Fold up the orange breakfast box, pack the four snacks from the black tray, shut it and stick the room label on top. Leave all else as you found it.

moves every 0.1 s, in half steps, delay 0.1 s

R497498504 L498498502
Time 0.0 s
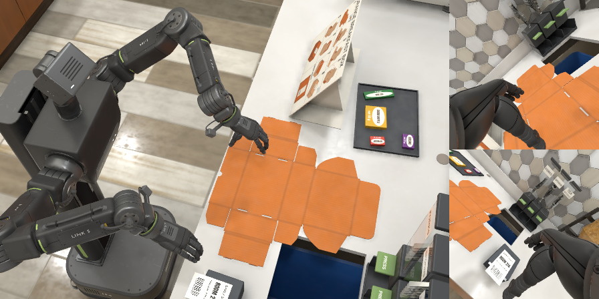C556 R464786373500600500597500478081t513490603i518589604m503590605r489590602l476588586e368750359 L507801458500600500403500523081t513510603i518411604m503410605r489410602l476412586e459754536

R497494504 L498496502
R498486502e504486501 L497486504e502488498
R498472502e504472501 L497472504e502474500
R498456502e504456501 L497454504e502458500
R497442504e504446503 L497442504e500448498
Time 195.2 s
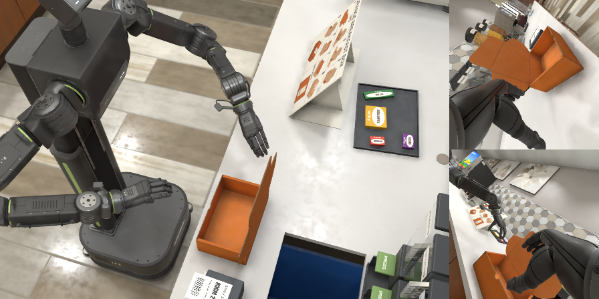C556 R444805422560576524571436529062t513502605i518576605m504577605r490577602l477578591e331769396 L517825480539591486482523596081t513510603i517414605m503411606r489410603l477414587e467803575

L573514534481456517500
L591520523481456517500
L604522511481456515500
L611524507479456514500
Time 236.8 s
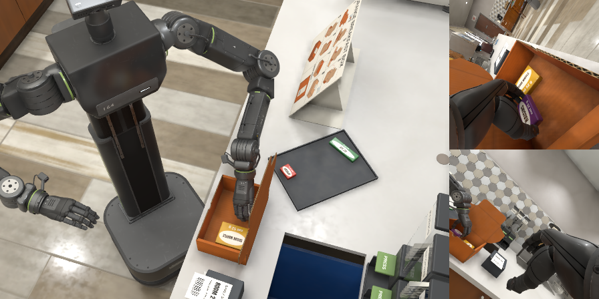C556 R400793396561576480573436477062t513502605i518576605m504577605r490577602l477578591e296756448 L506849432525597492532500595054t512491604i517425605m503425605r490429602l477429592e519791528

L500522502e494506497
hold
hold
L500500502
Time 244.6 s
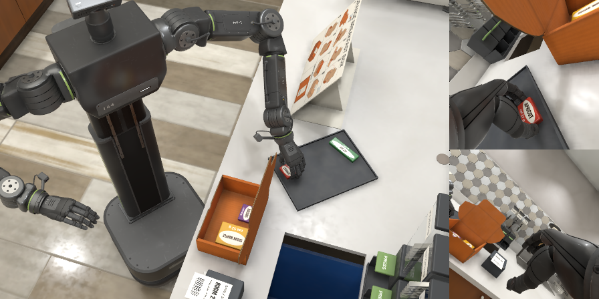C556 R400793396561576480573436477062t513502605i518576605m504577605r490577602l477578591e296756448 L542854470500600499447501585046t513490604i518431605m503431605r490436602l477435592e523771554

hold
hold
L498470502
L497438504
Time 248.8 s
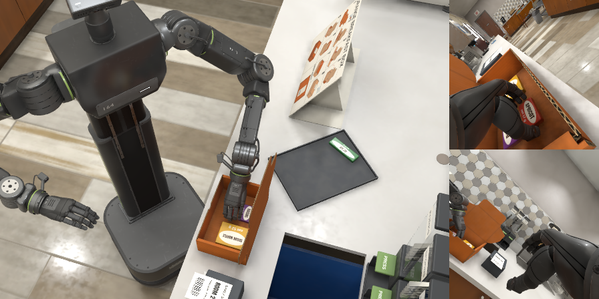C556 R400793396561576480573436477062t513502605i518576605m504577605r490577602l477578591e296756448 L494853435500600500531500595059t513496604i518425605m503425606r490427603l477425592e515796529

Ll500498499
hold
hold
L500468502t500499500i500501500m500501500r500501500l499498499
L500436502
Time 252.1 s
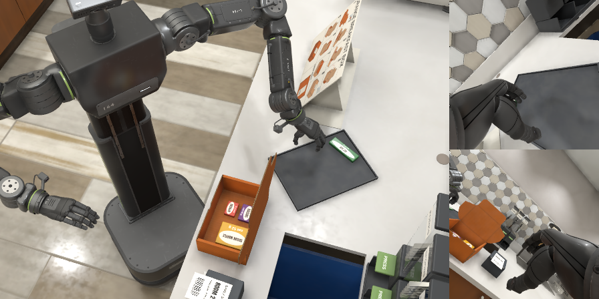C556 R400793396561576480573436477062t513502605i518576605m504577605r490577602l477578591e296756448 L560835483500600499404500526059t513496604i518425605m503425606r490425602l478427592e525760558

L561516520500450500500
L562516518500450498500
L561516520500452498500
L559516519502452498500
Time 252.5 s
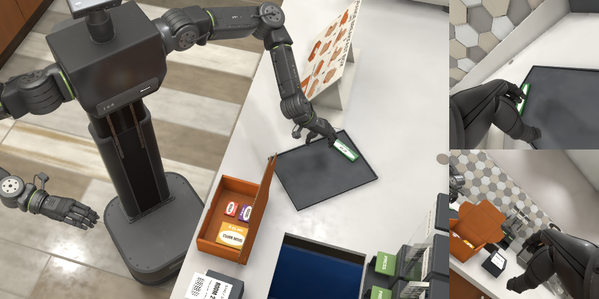C556 R400793396561577480573436477062t513502605i518576605m504577605r490577602l477578591e296756448 L569838486500600499400500502059t513496604i518425605m503425606r490425602l478427592e524767556

L561514520502452500500
L562514518500452500500e501544453
L562514518500452498500
L560516517500452498500
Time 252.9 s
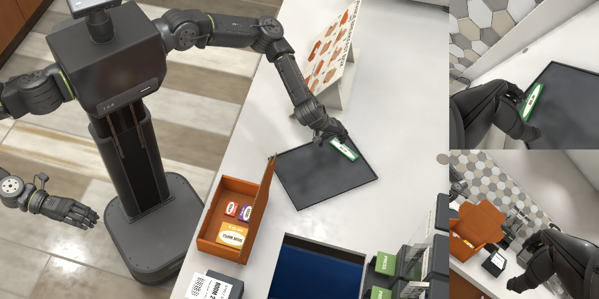C556 R400793396561577480573436477062t513502605i518576605m504577605r490577602l477578591e296756448 L581841489499600499404499471059t513496604i518425605m503425606r490425602l478427592e523777547

L560516517500452498500
L558514517500454498500
L540510514500468498500
L521504508500482498500
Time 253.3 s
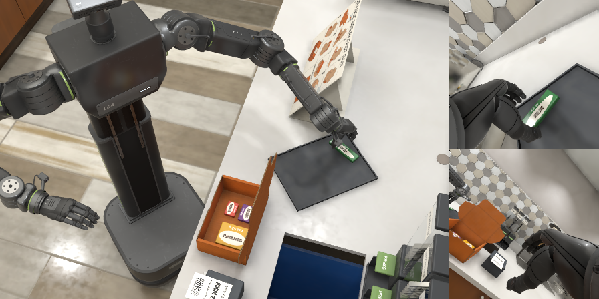C556 R400793396561577480573436477062t513502605i518576605m504577605r490577602l477578591e296756448 L590844492499600499415499447059t513496604i518425605m503425606r490425602l478427592e523783538

hold
hold
hold
hold
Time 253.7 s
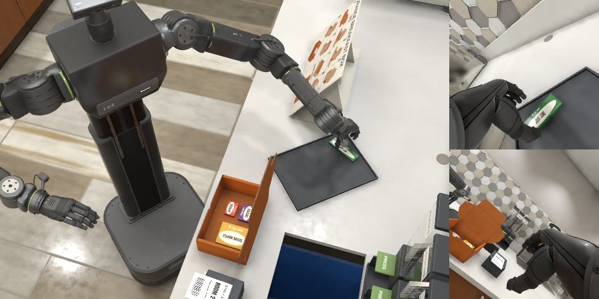C556 R400793396561576480573436477062t513502605i518576605m504577605r490577602l477578591e296756448 L591844492500600499417500445059t513496604i518425605m503425606r490425602l478427592e523783537

L498522498
L499544496
L497556495
L498552498
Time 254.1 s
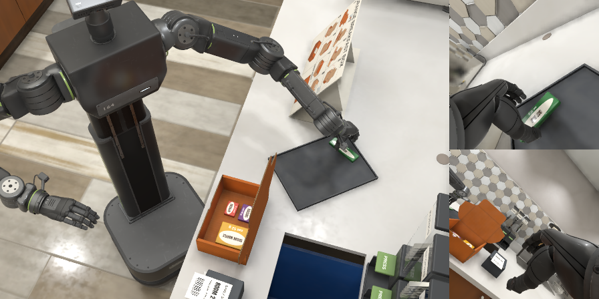C556 R400793396561577480573436477062t513502605i518576605m504577605r490577602l477578591e296756448 L591849491500600499417500445059t513496604i518425605m503425606r490425602l478427592e522785534

L498534500
L498516502
L498504502500500500500
hold
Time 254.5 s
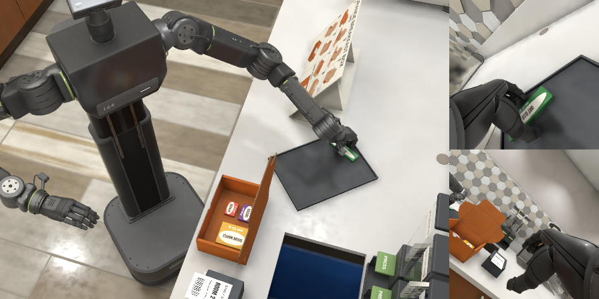C556 R400793396561576480573436477062t513502605i518576605m504577605r490577602l477578591e296756448 L591854491500600499416500445059t513496604i518425605m503425606r490425602l478427592e521787532

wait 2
Lt500495500i500505500m500505500r500505500l499502500
Ll499502500
Lt500495500i500505500m500505500r500505500l499501499
Lt500495500i500505500m500505500r500505500l499499499
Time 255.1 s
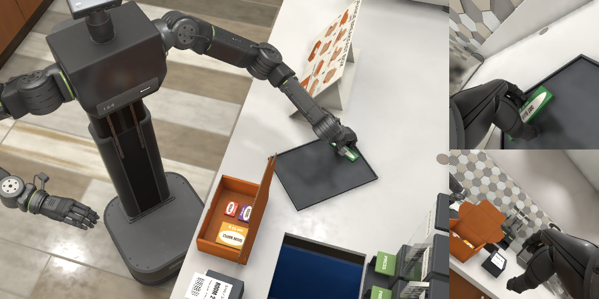C556 R400793396561576480573436477062t513502605i518576605m504577605r490577602l477578591e296756448 L591854491500600499416500445050t513492604i518430605m503429606r490429602l477431593e521787532

Lt499495500i500505500m500505500r500505500l499498498
Lt499495500i500505500m500505500r500505500l499497498
Lt500496500i500505500m500506500r500505500l500494498
Lt500496500i500505500m500506500r500505500l500494499
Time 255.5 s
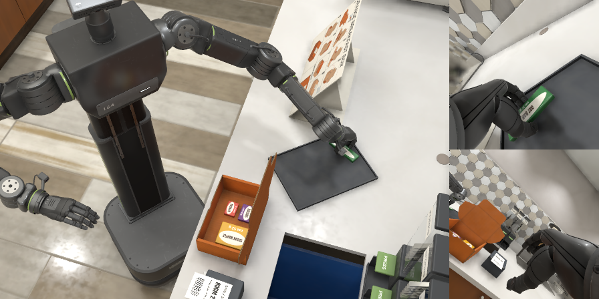C556 R400793396561576480573436477062t513502605i518576605m504577605r490577602l477578591e296756448 L591854491500600499416500445038t512486604i518436605m503436606r490436602l477428592e521787532

Lt500496500i500505500m500506500r500506500
Lt500496500i500505500m500506500r500506500
Lt500501500i499500500m500506500r500506500
Lt500496499i500502499m500501499r500505500l500501500
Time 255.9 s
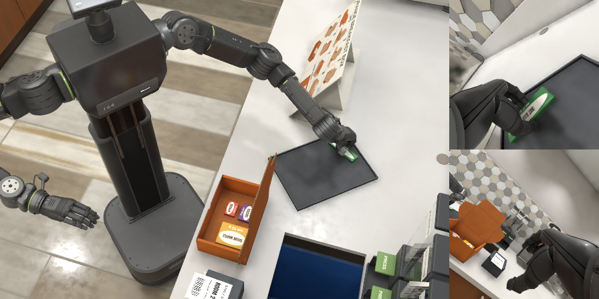C556 R400793396561576480573436477062t513502605i518576605m504577605r490577602l477578591e296756448 L591854491500600499417500445032t513485605i518440606m503442606r490443602l477425591e521787532

Lt501490498i500504499m500501498
Lt501484497i500507498m500502498l500502501
Li500507499r500503499
hold
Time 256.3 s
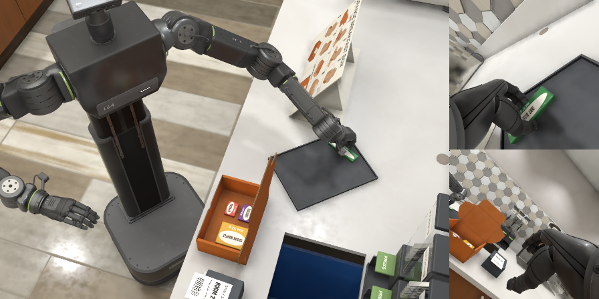C556 R400793396561576480573436477062t513502605i518576605m504577605r490577602l477578591e296756448 L591854491500600500417500445030t513483604i518440605m503442605r489444603l477426592e521787532

Ll500499500
Lm500504499
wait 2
L498468502
L496440501500502500500
L482424497500512500500
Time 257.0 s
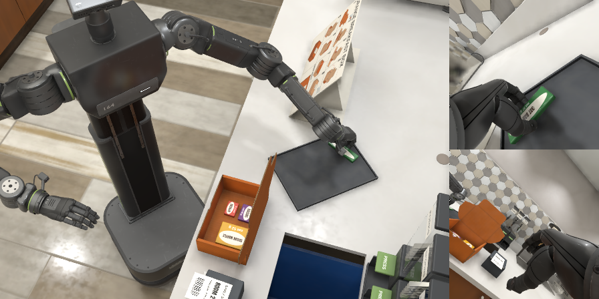C556 R400793396561577480573436477062t513502605i518576605m504577605r490577602l477578591e296756448 L591853491500600499416500445030t513484604i518440605m503442605r489445603l477425592e521787532

L467428494500526500500t499487497m501503499e515450560
L449446488500538500500e516438566
L439464487500546500500
L434480485500548502500
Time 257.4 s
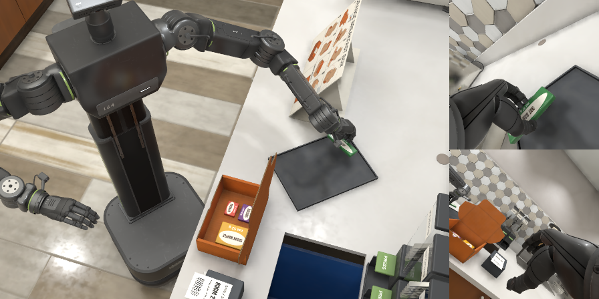C556 R400793396561576480573436477062t513502605i518576605m504577605r490577602l477578591e296756448 L586841490501600499409501458030t513484604i518440605m504442605r489444603l477425592e524777544

L432484485500550502500
L432486485500550502500
L432486485500550502500
L432488483500550502500
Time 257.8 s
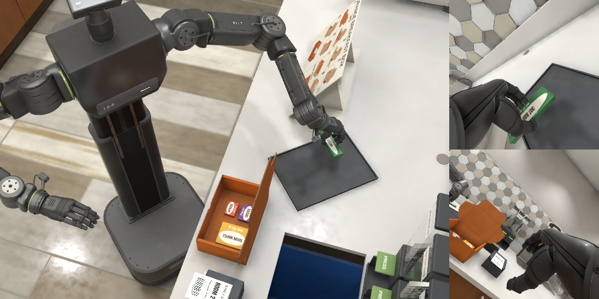C556 R400793396561576480573436477062t513502605i518576605m504577605r490577602l477578591e296756448 L575838487501600500401501484030t513484604i518440605m504442605r489444603l477425592e525770552

L432488483500550502500
L434488485500550502500
L434486485500550502500
L434486485500550502500
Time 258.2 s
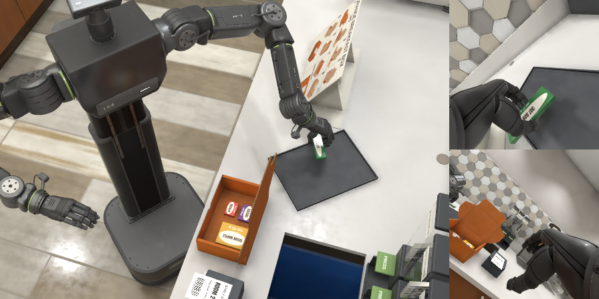C556 R400793396561576480573436477062t513502605i518576605m504577605r490577602l477578591e296756448 L566836484501600499400501509030t513484604i518440605m504442605r489444603l477425592e525764555

L432486483500550500500
L432486483500548500500
L432486485500548500500
L430486485500550502500
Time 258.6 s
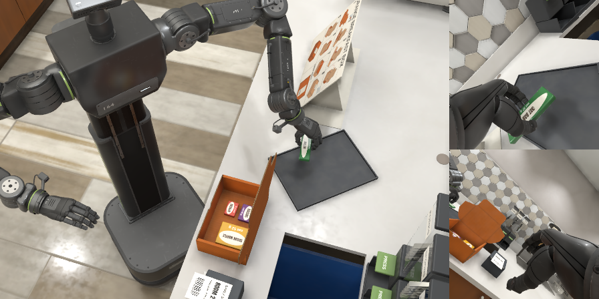C556 R400793396561576480573436477062t513502605i518576605m504577605r490577602l477578591e296756448 L555834481501600499407501536030t513484604i518440605m504442605r489444603l477425592e526756558

L430488485500550502500
L428486484500550502500
L426486484500550502500
L424486484500550500500
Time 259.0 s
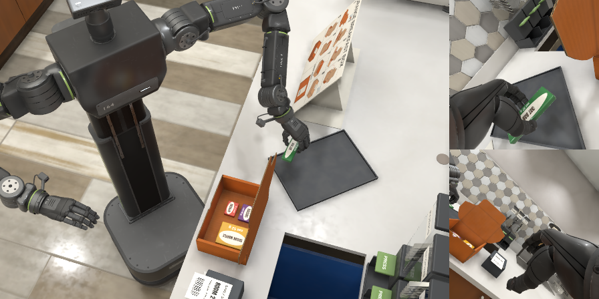C556 R400793396561576480573436477062t513502605i518576605m504577605r490577602l477578591e296756448 L542832478500600499423501563030t513484604i518440605m504442605r489444603l477425592e526748558

L424488484500550500500
L422488483500550500500
L424486484500548502500
L424486482500548502500t499487498m500502500
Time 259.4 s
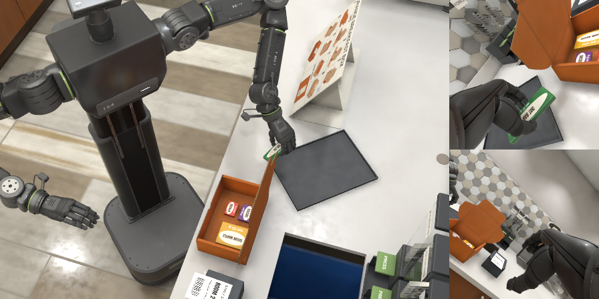C556 R400793396561576480573436477062t513502605i518576605m504577605r490577602l477578591e296756448 L530830475501600500444501583030t513484604i518440605m504442605r489444603l477425592e526746559

L424486482500548502500
L423486475500550500500
L425488466500550500500
L429488444500548500500
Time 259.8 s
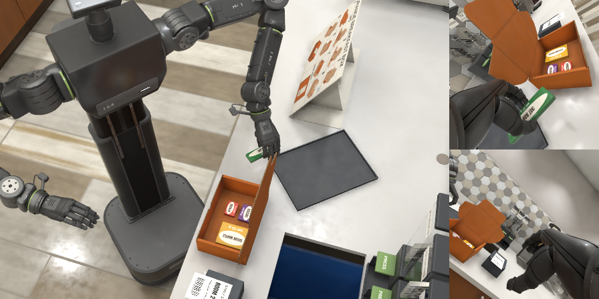C556 R400793396561576480573436477062t513502605i518576605m504577605r490577602l477578591e296756448 L517827472500600500469500595030t513484604i518440605m504442606r489444603l477425592e526750558

L438490421498546502500
L446492396498542502500
L454494379498538502500
L458494368500534500500
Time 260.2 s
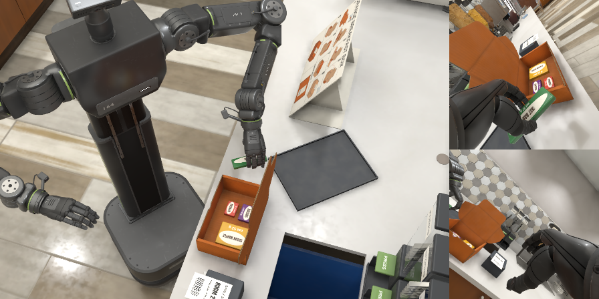C556 R400793396561576480573436477062t513502605i518576605m504577605r490577602l477578591e296756448 L508826461500600500491500600030t513484605i518440605m504442606r489444603l477425592e525765555

L460494364500532500500
L460494364500532500500
L462494367498532500500
L462496367498532500500
